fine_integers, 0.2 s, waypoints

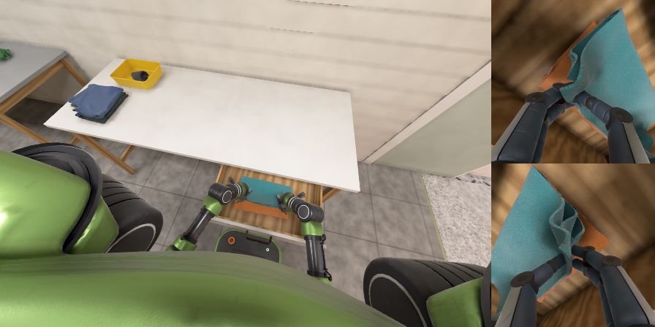R 343 -118 747, 9 9 -99, -68 -72 -13, 4, tips 0 -17 145, 12 5 147, -12 4 147. L 343 87 748, 9 -9 -99, 70 -71 13, 0, tips 0 12 144, 12 -2 146, -12 0 145. Base. Camera 94 15 1583, 47 11 -88, 22 -97 0
34310,-11793,74731,-28070,11135,-746,378,0,-1661,14477,1151,452,14680,-1152,402,14708,34341,8667,74757,27947,11477,787,0,0,1220,14372,1152,-241,14593,-1152,-29,14520,0,0,0

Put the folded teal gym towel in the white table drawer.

32821,-11822,73010,-27910,11069,-879,0,0,-8,13747,1151,-872,14022,-1152,-991,14026,32947,8632,73035,27773,11408,864,0,0,-37,13839,1151,876,14030,-1151,961,13995,20,-12,-1
